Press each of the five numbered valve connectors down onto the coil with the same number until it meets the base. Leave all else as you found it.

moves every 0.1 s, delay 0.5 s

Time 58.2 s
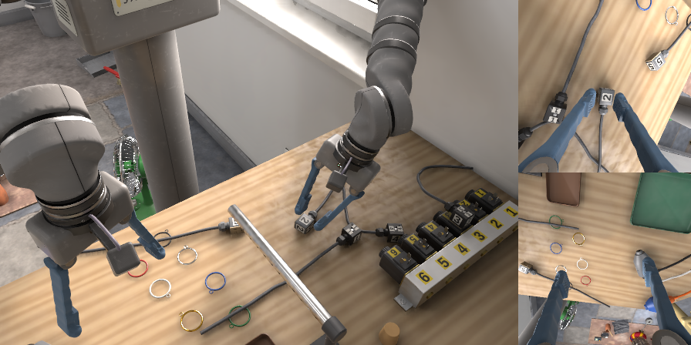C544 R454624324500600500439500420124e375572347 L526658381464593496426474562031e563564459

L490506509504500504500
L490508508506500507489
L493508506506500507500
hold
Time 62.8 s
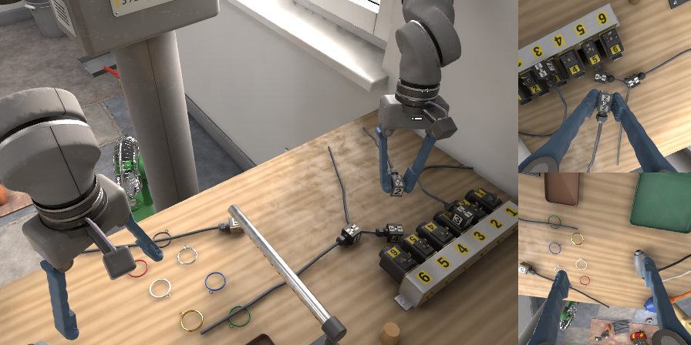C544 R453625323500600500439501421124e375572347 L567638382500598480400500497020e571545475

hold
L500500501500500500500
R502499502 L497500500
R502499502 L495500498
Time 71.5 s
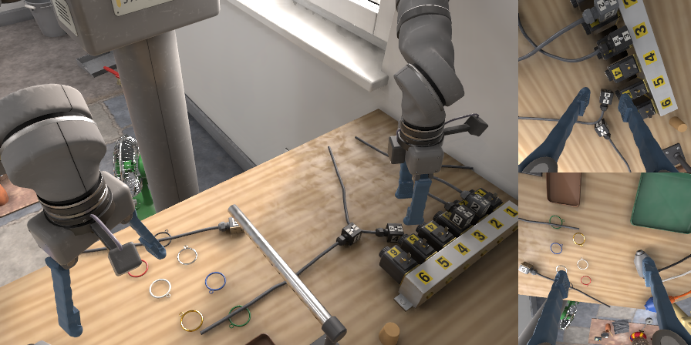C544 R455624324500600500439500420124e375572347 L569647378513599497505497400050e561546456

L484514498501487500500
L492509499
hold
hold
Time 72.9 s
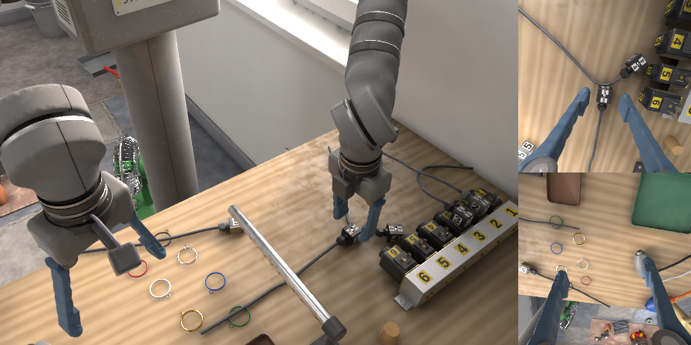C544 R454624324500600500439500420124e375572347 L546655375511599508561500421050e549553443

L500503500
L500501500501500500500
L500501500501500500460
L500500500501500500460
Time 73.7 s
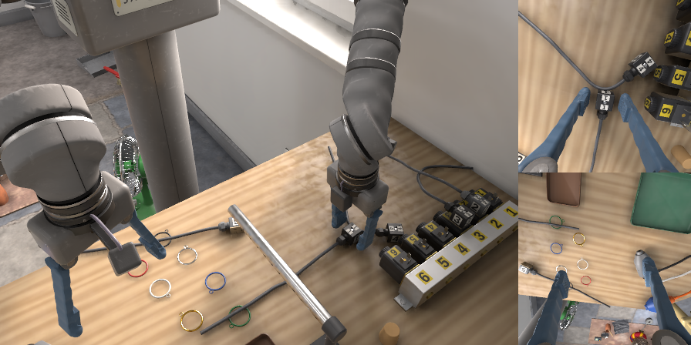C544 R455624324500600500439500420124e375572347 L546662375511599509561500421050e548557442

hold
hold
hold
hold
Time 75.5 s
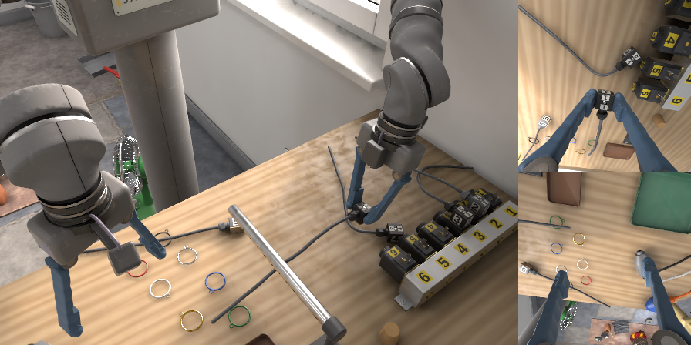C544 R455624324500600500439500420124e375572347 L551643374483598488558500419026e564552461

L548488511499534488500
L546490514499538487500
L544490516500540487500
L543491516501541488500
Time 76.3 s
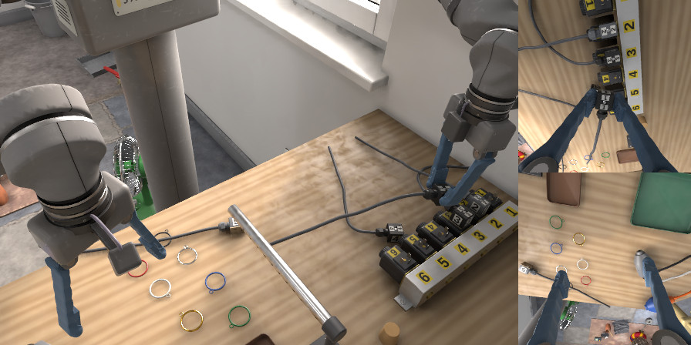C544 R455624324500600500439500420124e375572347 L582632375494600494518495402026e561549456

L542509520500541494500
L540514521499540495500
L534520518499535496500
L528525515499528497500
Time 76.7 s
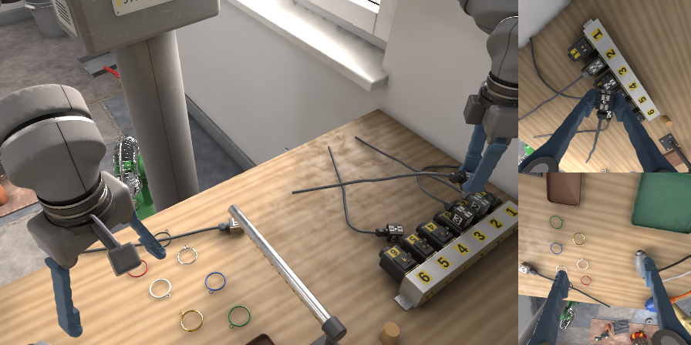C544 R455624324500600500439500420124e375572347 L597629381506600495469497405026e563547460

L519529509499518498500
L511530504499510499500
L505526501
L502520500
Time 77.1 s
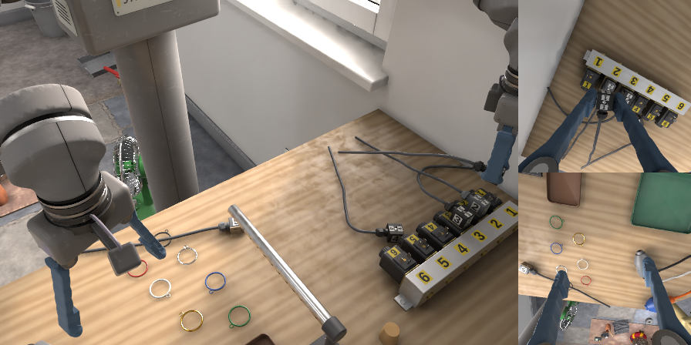C544 R455624324500600500439500420124e375572347 L610632387509599491432500427026e567550466

L501512499
hold
hold
L500500500
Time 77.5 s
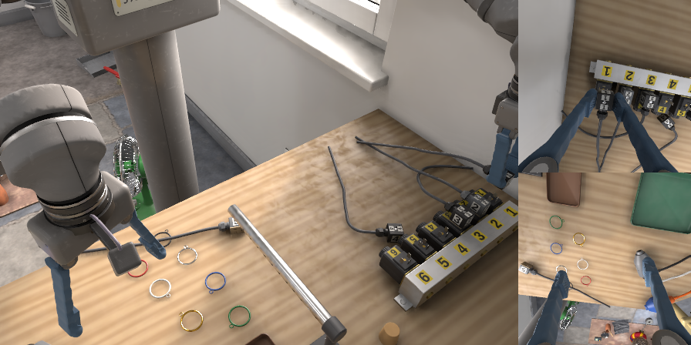C544 R454624324500600500439500420124e375572347 L616640390509599489418501442026e568556466

hold
hold
L501502500500501500500
L500504500500502500500
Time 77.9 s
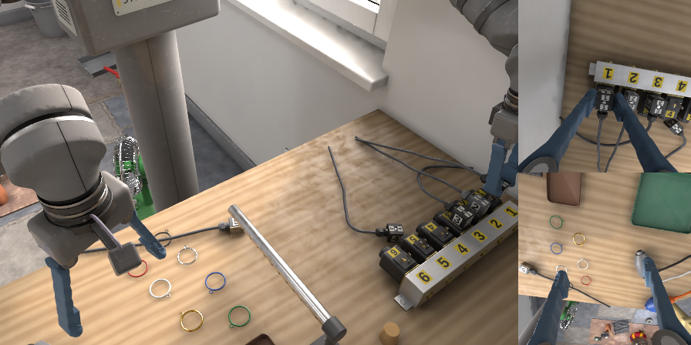C544 R455624324500600500439500420124e375572347 L616645389509599488418501443026e567558465

L500507500
L500508500
L500510500
L500513500
L501516500
L501519500
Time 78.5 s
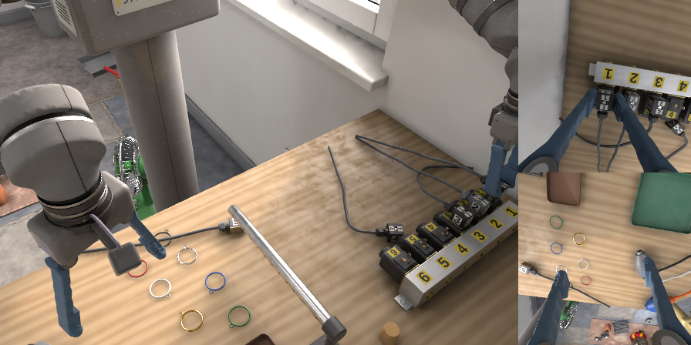C544 R455624324500600500439500420124e375572347 L616645389509599488417501444026e567559465

L501520500
L501520500
L501513500
L501508501
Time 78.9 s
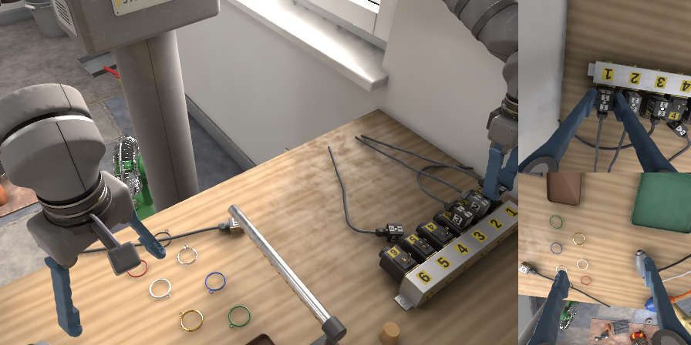C544 R454624325500600500439500420124e375572347 L616648390509599488417501444026e567561465

L501503501
L501498501
L501497500
R500500500
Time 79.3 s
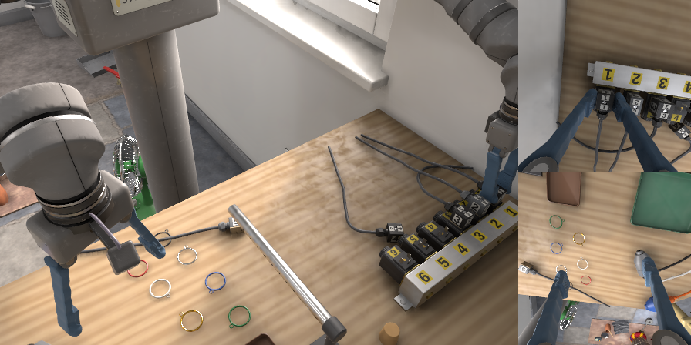C544 R454624325500600500439500420124e375572347 L616649389509599488417501444026e566562464

hold
hold
L501497500501500500510
L501497500501500500508
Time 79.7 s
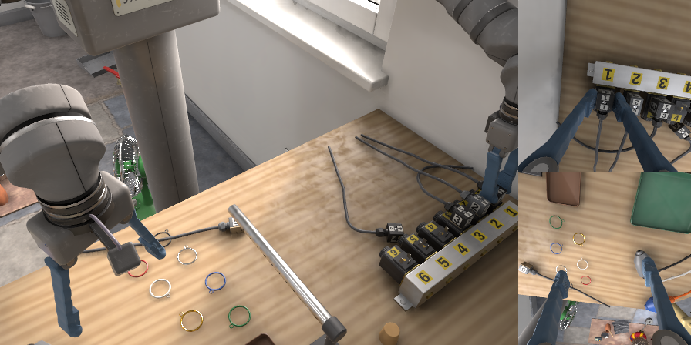C544 R454624324500600500439500420124e375572347 L616649389509599488417501444026e567561465

hold
hold
L499500500
hold
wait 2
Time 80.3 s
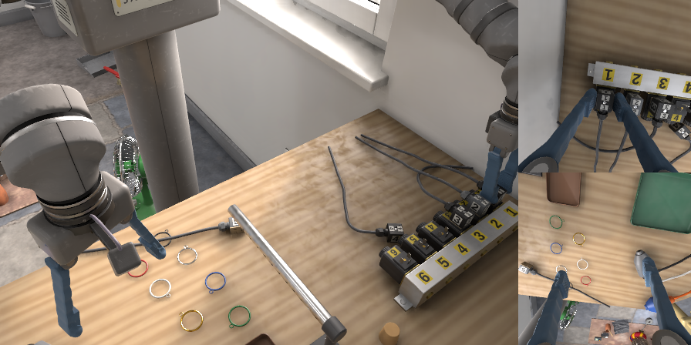C544 R454624324500600500439500420124e375572347 L617649389509599488417501444036e566561464

L500494500
L500488500501500501500
L500480500
L499476500502500502500
L493479499
L484486496501499501527
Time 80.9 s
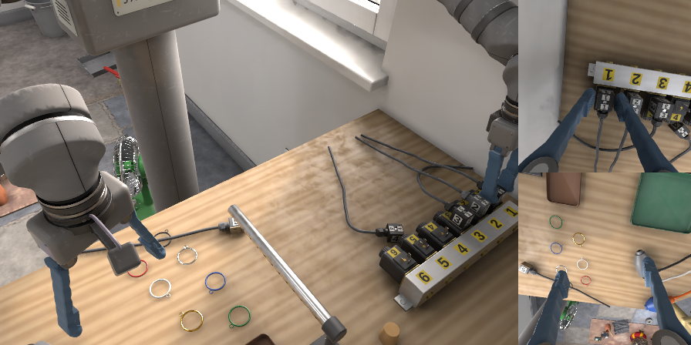C544 R454624324500600500439500420124e375572347 L616648389509599489417501444034e566561464

L468495491501498501500
L454501487500496500500e503482505
L441504483500495500500
L433506481499494500500
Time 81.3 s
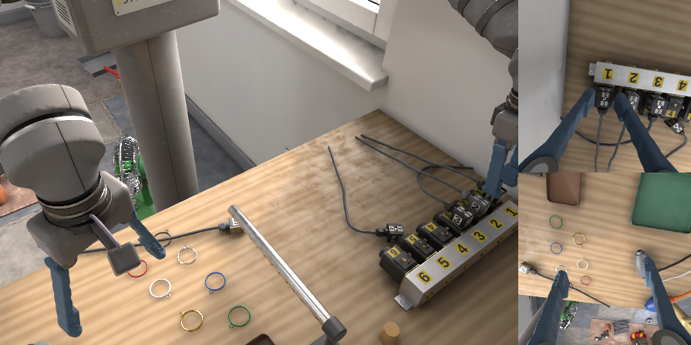C544 R454624324500600500439500420124e375572347 L616644389508599490417501444034e566559464

L430507481499494500500
L429508481499494500500
L431511481499494500500
L435517482499494500500
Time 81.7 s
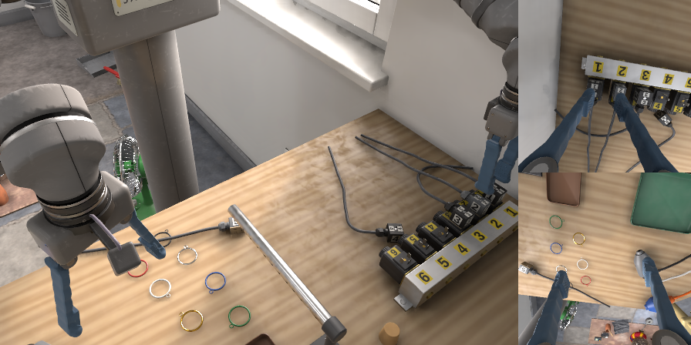C544 R454624324500600500439500420124e375572347 L609640387507599491418501443040e567554465

L447525485
L460530490499497501500
L476527494
L488521497
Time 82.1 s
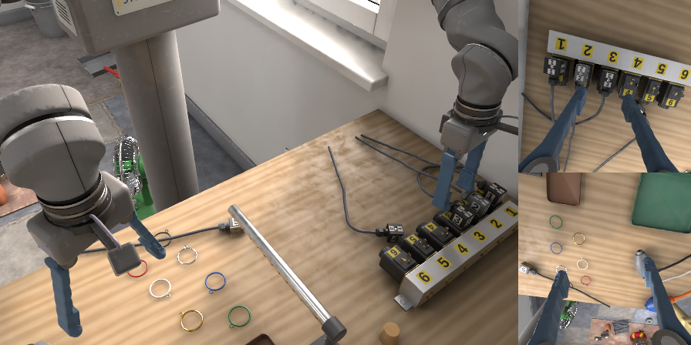C544 R454624324500600500439500420124e375572347 L586643380509599490422501437061e566549463

L495513498
hold
hold
hold
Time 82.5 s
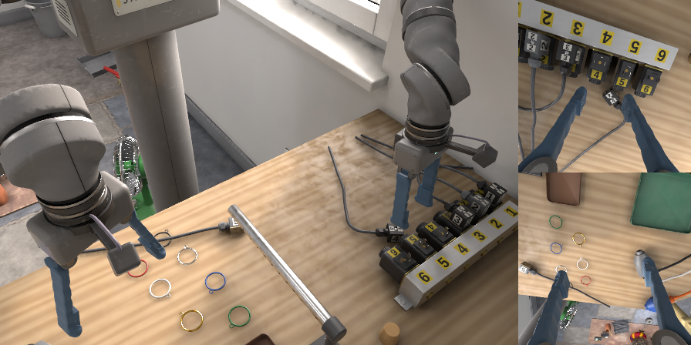C544 R454624324500600500439500420124e375572347 L571649376510599490425501434061e563551459

hold
L501506500500499500493
L501513500
L501518500
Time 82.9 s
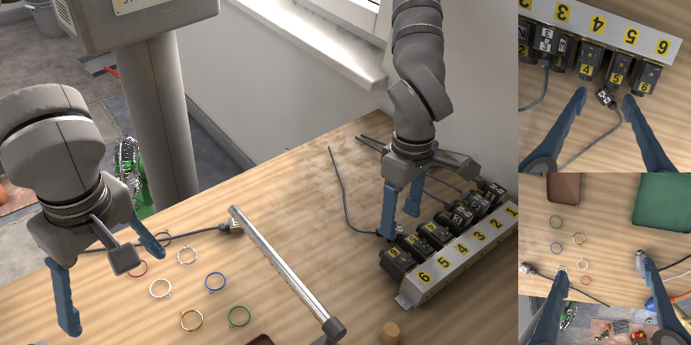C544 R454624324500600500439500420124e375572347 L568654375509599490426500433061e562554458

L500520500
L500516499500500499500
L500513500
hold
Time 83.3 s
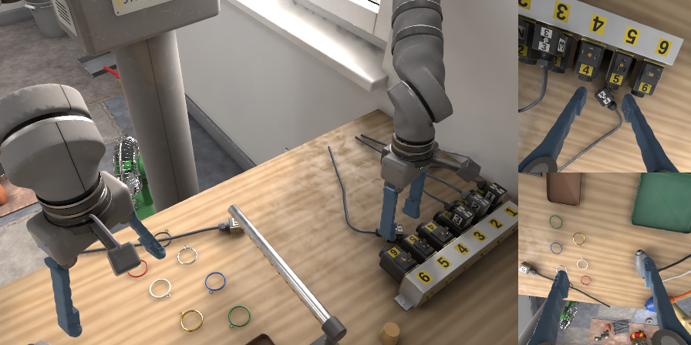C544 R454624324500600500439500420124e375572347 L568655375509599490426500433061e562554457

L500504500
hold
L500501500500500500460
L500500500500500500460
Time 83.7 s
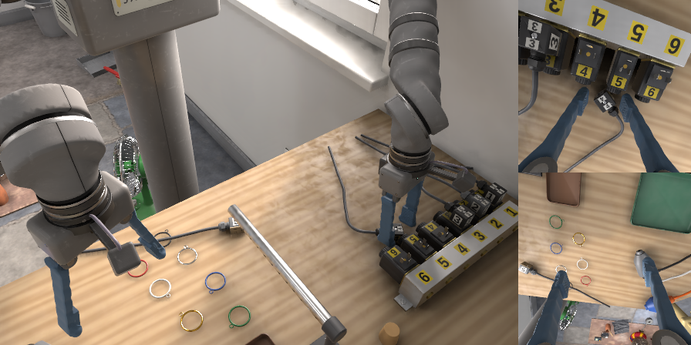C544 R454624324500600500439500420124e375572347 L568661375510599490426500432054e561559456

L500500500500500500460
hold
L500500500500500500460
L500500500500500500490
L500500500500500500490
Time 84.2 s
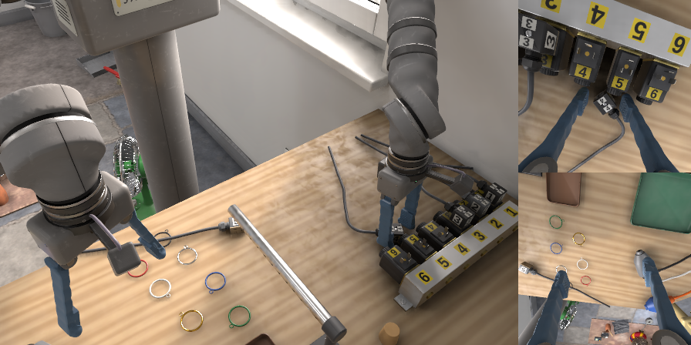C544 R454624324500600500439500420124e375572347 L568662375510599490426500432054e561559456

L500500500500500500490
hold
hold
hold
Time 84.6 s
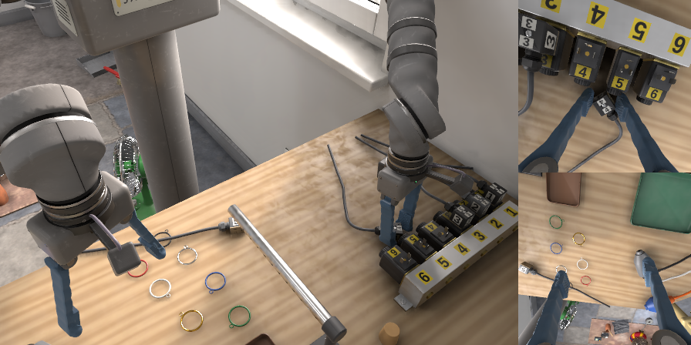C544 R454624324500600500439500420124e375572347 L568662375510599490426500432037e561559456

hold
L500495500
L499488500500501500500
L499477501500503500500
L498466502500505501500
L499458503501507501500
L500455502501510502500
L505460499501515501500
L511468495501521501500
L519478491501528501500
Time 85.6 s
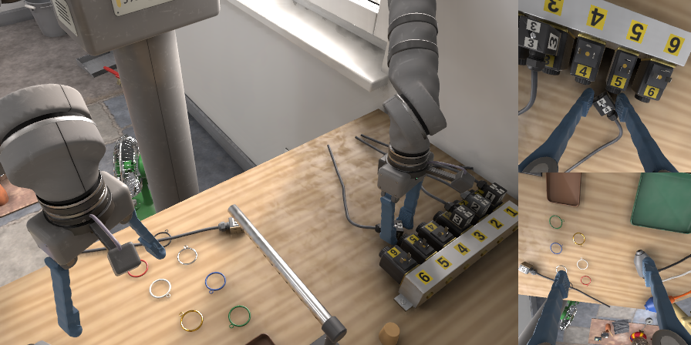C544 R454624324500600500439500420124e375572347 L568659375510599490426500433037e561557457

L525486487501533501500
L528491485500536500500
L529493484500538500500
L528496485499536500500
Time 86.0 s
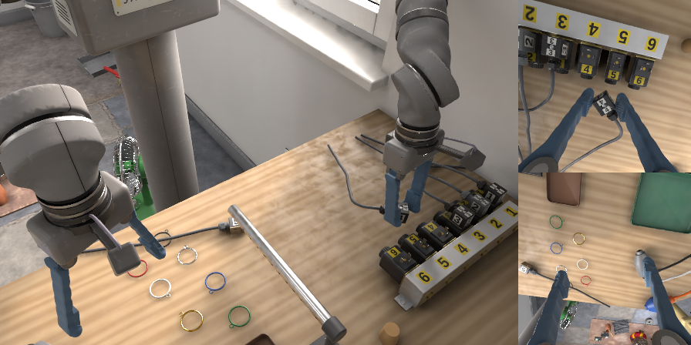C544 R454624324500600500439500420124e375572347 L568645376508599489418500443037e564548460

L526499486499533500500
L521507489499525499500
L515513492499517499500
L509516496499510499500
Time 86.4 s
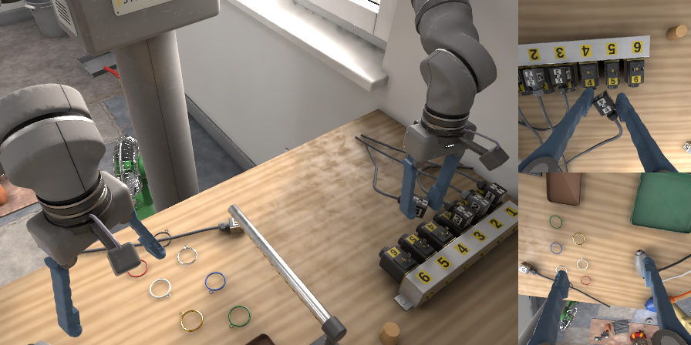C544 R454624324500600500439500420124e375572347 L575640372502599489404499474037e562550457

L506514498
L503510499
hold
hold
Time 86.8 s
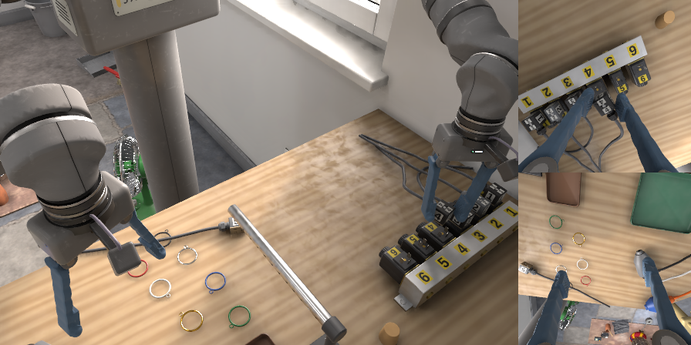C544 R454624324500600500439500420124e375572347 L583641368498599488400499506037e558556452

hold
L500500500
hold
hold
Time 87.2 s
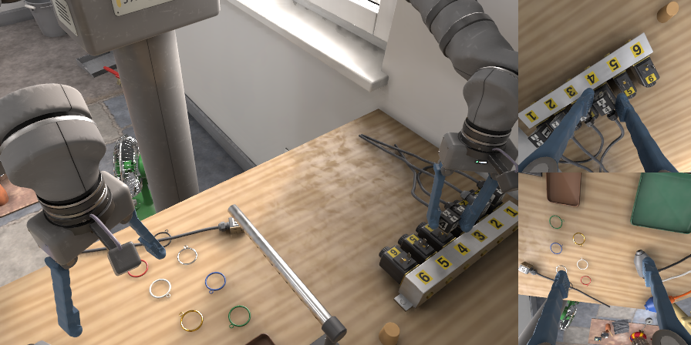C544 R454624324500600500439500420124e375572347 L585645367498599487401500512037e557559451

L500502500
L500504500499501500500
L500507500
L500508500
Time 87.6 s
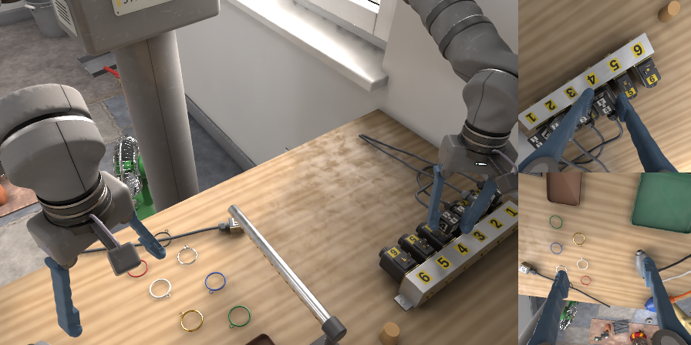C544 R454624324500600500439500420124e375572347 L585645367498599487401500513037e557559451

L500510500
L500512500
L500516500
L500519500
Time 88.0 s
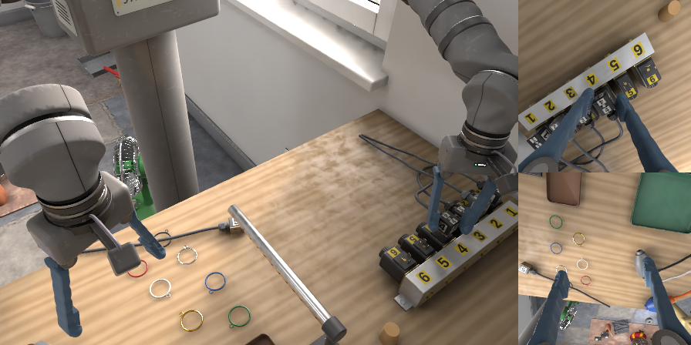C544 R454624324500600500439500420124e375572347 L585646367498599486401500513037e557560451

L500520500
L500520500
L500513500
L500508500
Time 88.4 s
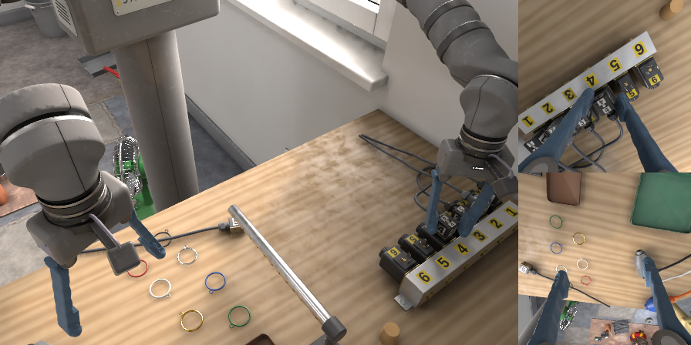C544 R454624325500600500439500420124e375572347 L585648367498599486401500513037e557561451

L500503500
L500498500
L500497500
hold
